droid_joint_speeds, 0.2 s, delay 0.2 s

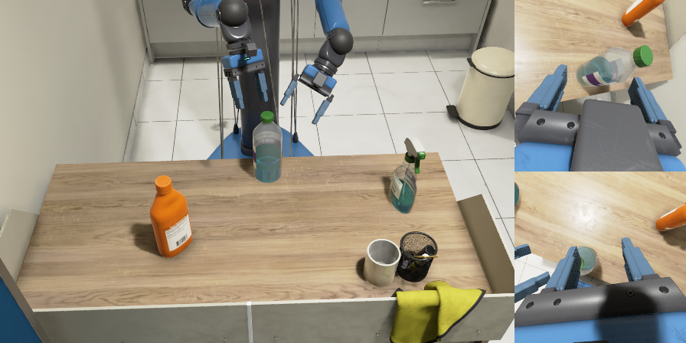R joints -21 11 106 0 -87 169, 563 -31 315, 47 18 -87, 51 -86 10, 61. L joints 1 -13 104 41 -56 -22, 485 104 212, 58 -53 -62, -30 -85 44, 94. Torso joints 830. Camera 1665 -28 1169, -70 0 -71, 3 100 -2

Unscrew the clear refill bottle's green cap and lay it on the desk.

[0.00, 0.00, -0.01, 0.00, 0.00, 0.00, 0.35, -0.18, -0.14, -0.14, 0.14, 0.36, -1.00, 0.00, 0.000]
